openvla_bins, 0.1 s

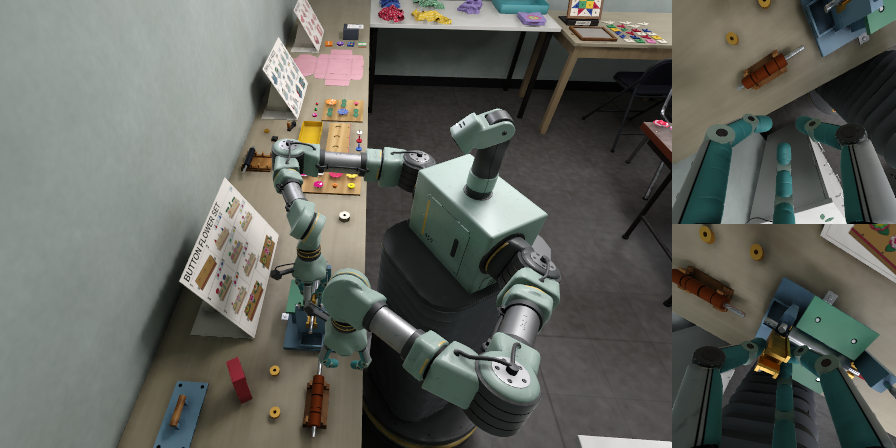R -68 199 1071, 0 83 56, 9 -56 82, 12, tips 0 -30 146, 5 3 146, -4 4 145. L 20 294 872, 0 71 70, 7 -70 71, 32, tips 0 24 146, 21 -12 146, -21 -12 147. Base. Camera 1056, 0 -71 -70

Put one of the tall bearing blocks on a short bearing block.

128 129 128 129 128 128 48 128 128 128 128 128 128 128 128 128 128 128 128 128 128 128 58 128 128 128 128 128 128 128 128 128 128 128 128
